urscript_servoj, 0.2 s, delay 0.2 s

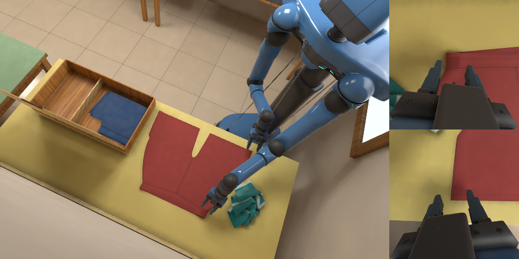R joints -57 -1 118 -7 -86 12, 346 143 61, 39 36 -85, 68 -73 0, 50. L joints 2 34 65 -11 -63 17, 765 278 60, 59 19 -79, 30 -95 0, 49. Torso joints 657. Base. Camera 990 269 1403, -28 -28 -92, -83 54 9
servoj([-0.9964, -0.0143, 2.0616, -0.1285, -1.5030, 0.2169]) # right
rq_move(119) # right
servoj([0.0371, 0.5990, 1.1317, -0.1891, -1.0918, 0.3022]) # left
rq_move(122) # left
set_torso([0.657])
set_base([0.000, 0.000, 0.0000])

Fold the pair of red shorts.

servoj([-0.9512, 0.0127, 1.9896, -0.1053, -1.4540, 0.1817]) # right
servoj([0.0446, 0.6831, 0.9474, -0.2012, -0.9940, 0.3254]) # left
set_base([0.000, 0.000, 0.0002])
